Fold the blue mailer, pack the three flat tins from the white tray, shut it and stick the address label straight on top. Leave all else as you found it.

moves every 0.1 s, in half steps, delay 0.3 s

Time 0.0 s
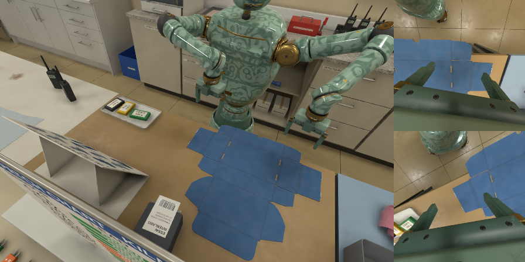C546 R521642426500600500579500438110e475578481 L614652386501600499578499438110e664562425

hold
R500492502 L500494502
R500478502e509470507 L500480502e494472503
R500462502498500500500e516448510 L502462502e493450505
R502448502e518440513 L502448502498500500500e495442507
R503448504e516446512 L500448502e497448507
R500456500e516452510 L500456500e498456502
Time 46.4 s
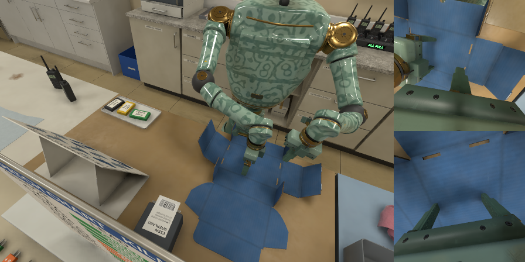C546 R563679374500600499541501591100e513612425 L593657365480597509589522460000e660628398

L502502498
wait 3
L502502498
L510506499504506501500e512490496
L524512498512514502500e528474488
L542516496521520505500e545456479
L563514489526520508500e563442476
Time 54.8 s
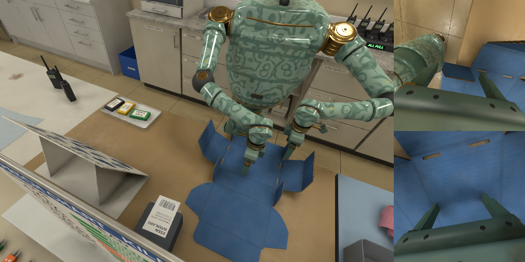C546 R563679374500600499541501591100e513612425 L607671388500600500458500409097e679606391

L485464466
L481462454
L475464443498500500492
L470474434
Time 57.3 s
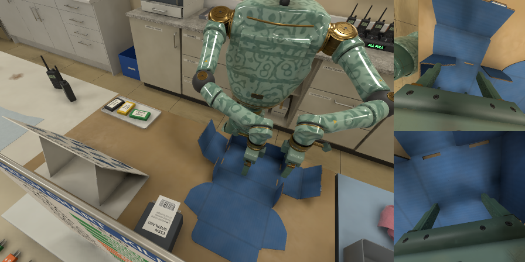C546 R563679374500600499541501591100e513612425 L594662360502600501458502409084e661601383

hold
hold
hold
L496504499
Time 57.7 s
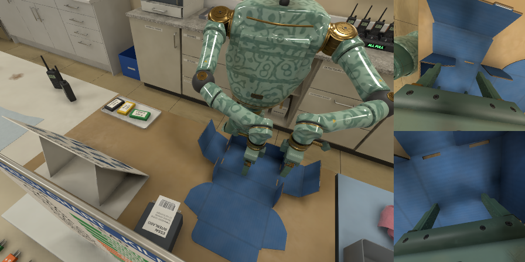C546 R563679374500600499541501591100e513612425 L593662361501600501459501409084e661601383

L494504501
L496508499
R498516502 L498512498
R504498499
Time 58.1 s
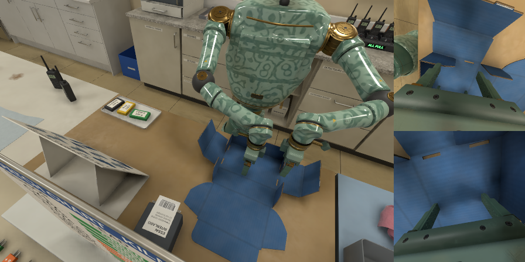C546 R563679374500600499541501591100e513612425 L593662361500600500459500409084e661602383

R509470495502502500500 L498512498
R511426494502504500500
R506396501
R509398519
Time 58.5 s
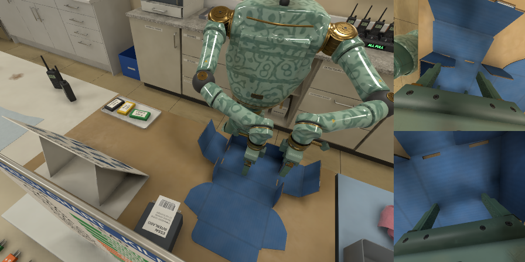C546 R564676373500600500542500591100e513610424 L593662361501600501459502409084e661602383

R518414538502500500504
R532454566
R539498583
R524552555
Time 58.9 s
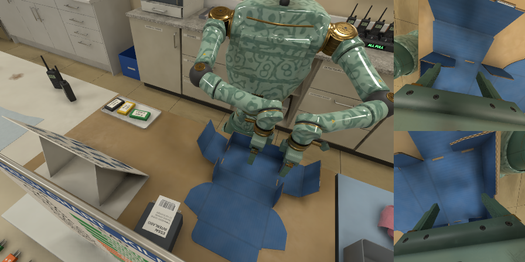C546 R567656377501600500543500590100e509599421 L593662361501600502459502409084e660602383

R504590514
R491598483
R488584475500500500496
R489560477
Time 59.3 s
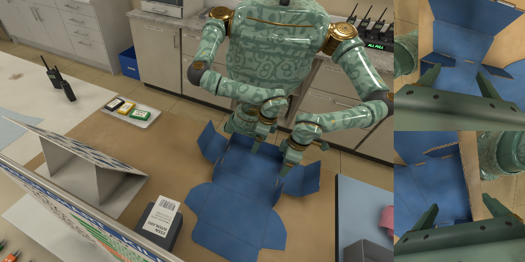C546 R571664388500600500543500590104e509604423 L593662361501600501459502409084e660602383

R492542485
R495530491
R497526496
R498520498
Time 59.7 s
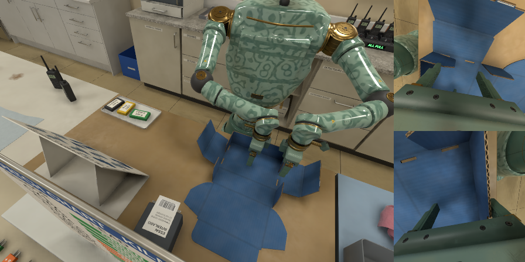C546 R569678383500600501543499590100e512612426 L593662361501600502459502409084e660602383

R498520498
hold
hold
L496488486498502502507
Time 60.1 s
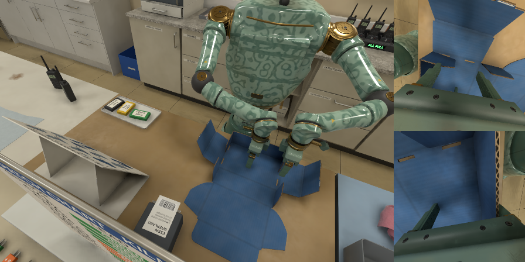C546 R569679383500600498543502590100e512613426 L592662361501600501459501409084e660602383

L492468471496504503510
L478470436491502505500
L466486406485500508503
L460502393483500509500
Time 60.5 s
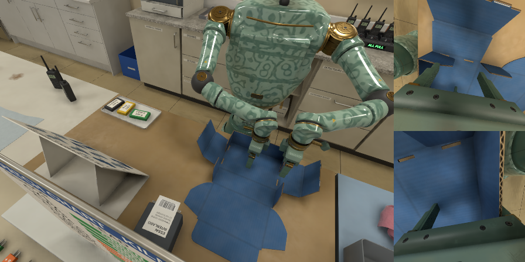C546 R569679382499600497543503590100e512613426 L592659359500600500457500409094e660600382

L463514398483500507500
L476542433487500506500
L489568469
L499572490494500503500
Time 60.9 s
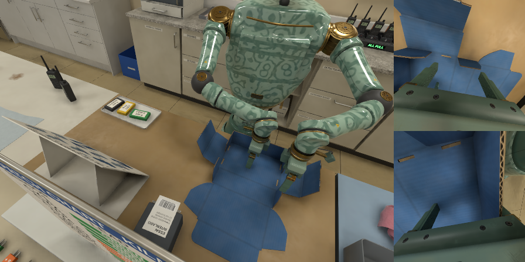C546 R569679382499600497543503590100e512613426 L584658339495599490457489410097e649600381

L500556498
L500532500
L500512500
hold
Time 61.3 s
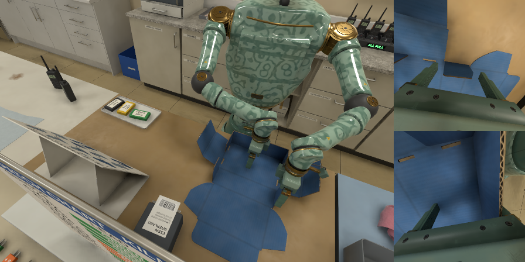C546 R569679382499600497543503590100e512613426 L583671335493599486458485411097e645607384

hold
L505504505
L508504515
L511494519
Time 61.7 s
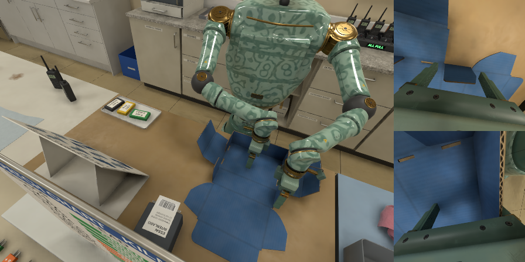C546 R569679382499600497543503590100e512613426 L583672336493599486458484411097e646608384

L511478521502498498500
L512464527506498497500
L515458536510500497500
L522458549515502494500
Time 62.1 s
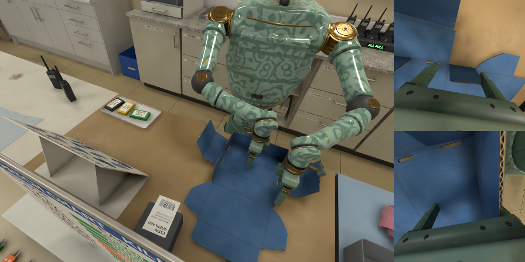C546 R569679382499600497544503590100e512613426 L585670340494599486458484411097e650607384

L527462559519500491491
L530478564517500491500
L530496562513500494475
L524516553
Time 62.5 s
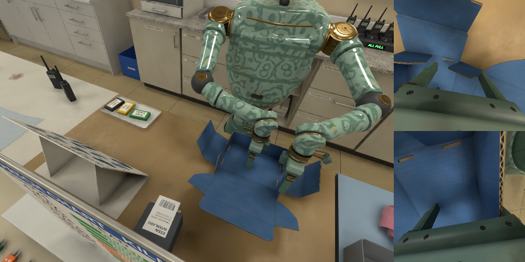C546 R569679382499600497544503590100e512613426 L589661349497600494458493410097e656602383

L518526538506500497483
L509530523
L501528510
L499528510504500499490
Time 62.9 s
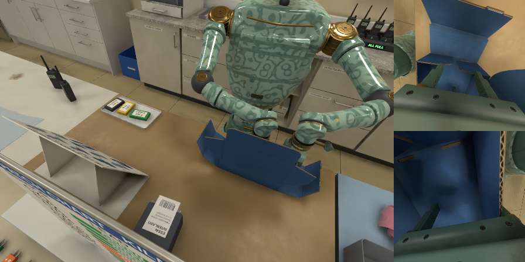C546 R569679382499600497544503590100e512613426 L594661361500600499458499409056e663602384

hold
hold
hold
hold
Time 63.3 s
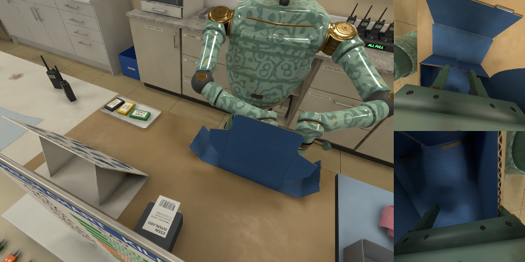C546 R569679382499600497543503590100e512613426 L594662361499600498458498409045e663603384

hold
R501496504508498499503
R503470508
R505434509506500497496 L503524508
R500410512502502498485
R488402512500512498500
R473404512497524496489
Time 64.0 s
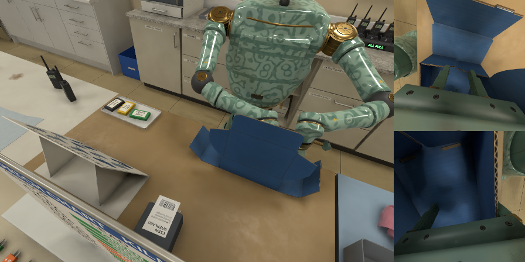C546 R570675383500600499543501590102e511609425 L594662361499600498458498409045e663603384

R455432511491544493500
R439462509487562492489e422480532
R431482510484570490500
R429486511482570490488
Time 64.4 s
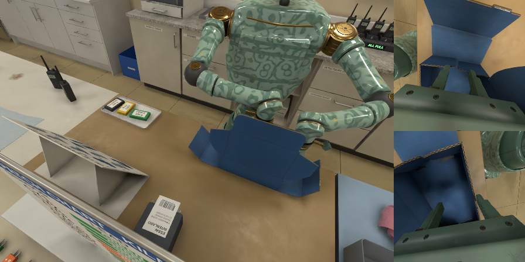C546 R566655386502600496554502584077e500598424 L594662361499600498458498409045e663603384

R429486511482570490500
R428486509484570490489
R428488509484570490500
R428488509482570490489
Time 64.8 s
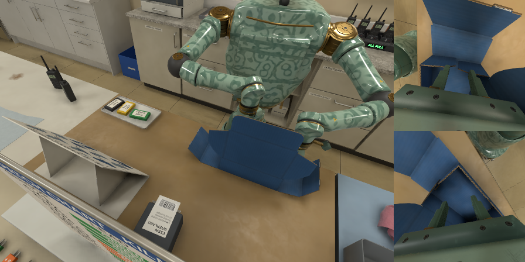C546 R551651388505598482588505547054e484596434 L594662361499600498458498409045e663603384

R427486511482570490500
R425488511484568488488
R420498518487560482500
R415512527492548471490
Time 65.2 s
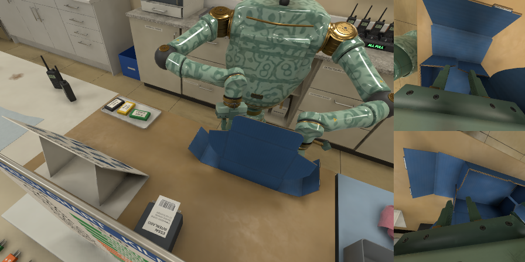C546 R536648390500595468600499497032e472594445 L594662361499600498458498409045e663603384

R414530535496526458500
R417540539497504450491
R421546538496494446500
R428550535496492444500
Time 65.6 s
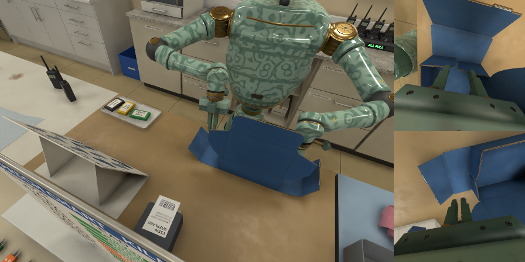C546 R519648395502592461589481460009e460595466 L594662361499600498458498409045e663603384

R449564526495488442500
R468576517493488442500e509546535
R482554505494494460500
hold
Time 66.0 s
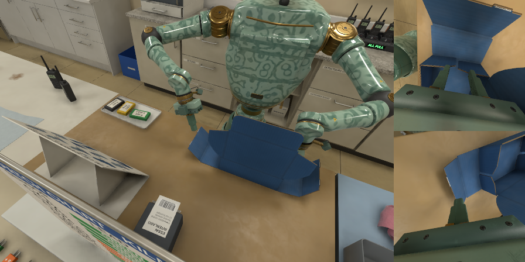C546 R502659403539583460577447464000e455594490 L594662361499600498458498409045e663603384

R504500497498498498500
R504500499
hold
R502502498
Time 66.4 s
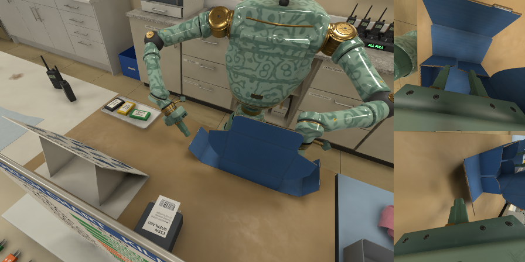C546 R499668404558571460564430469000e457600492 L594662361499600498458498409045e663603384

R515514490502498500500
R529530477504494497500
R536536470504492497500
R536532470502492498500
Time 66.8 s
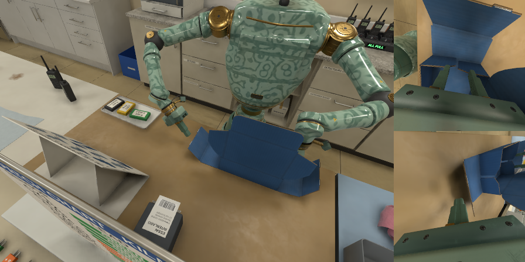C546 R499668404558571460565430469000e457601491 L594662361499600498458498409045e663603384

R535518477
R534506481
R530498485500500502500
R527494488503500504500
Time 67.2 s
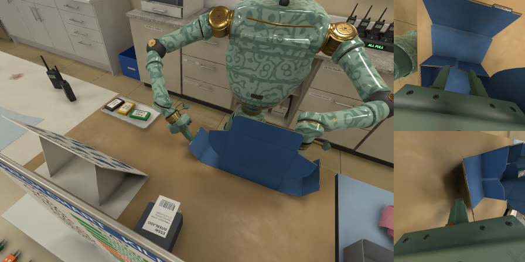C546 R507675399562571465565429472000e460608482 L594662361499600498458498409045e663603384

R521486489501502508500
R516478487500506512500
R512474488498508516500
R512470488499508518510
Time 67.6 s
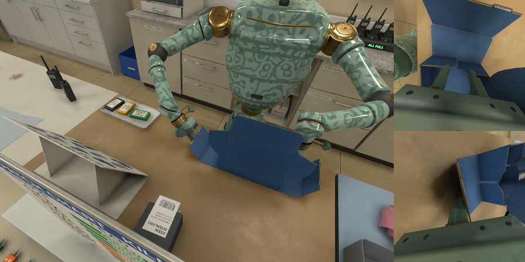C546 R512674396561572466566431471000e461608479 L594662361499600498458498409045e663603384

R514466488498510525500
R517464489495512531527
R521462489491512536500
R523464489489514538533
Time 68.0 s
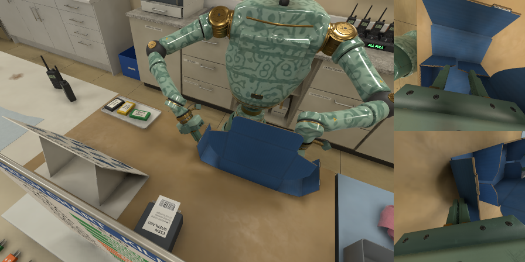C546 R515669394549578462572439468010e460604477 L594662361499600498458497409046e663603384

R526468486489512536500
R528472486491510532500
R519482489493506519500
R509494495497502509500
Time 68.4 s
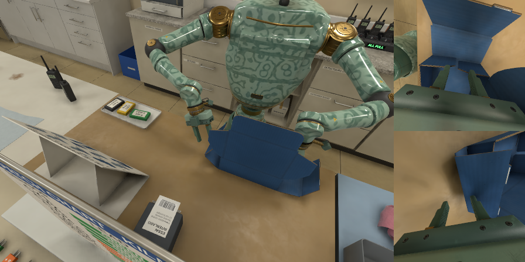C546 R519661392524585452582456464070e461603471 L594662361499600498458498409044e663603384

hold
R502502500
R504502499500500500512
R525498490503498504500
